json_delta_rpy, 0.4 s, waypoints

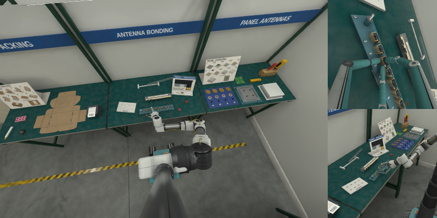R 553 43 32, 71 16 -68, 52 -77 37, 16, tips 0 -14 199, 13 8 200, -11 8 199. Base. Camera 37 -15 1161, 41 -6 -91, -16 -99 0

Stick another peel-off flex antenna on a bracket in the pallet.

{"arm": {"position": {"x": -7.2, "y": -4.1, "z": 10.6}, "rotation": {"roll": -0.1, "pitch": -0.7, "yaw": 0.0}, "grip": 0.08, "thumb": {"thumb_x": 0.0, "thumb_y": -0.3, "thumb_z": 0.1}, "index": {"index_x": -1.7, "index_y": -0.5, "index_z": -0.3}, "middle": {"middle_x": -1.0, "middle_y": -0.3, "middle_z": 0.3}}}
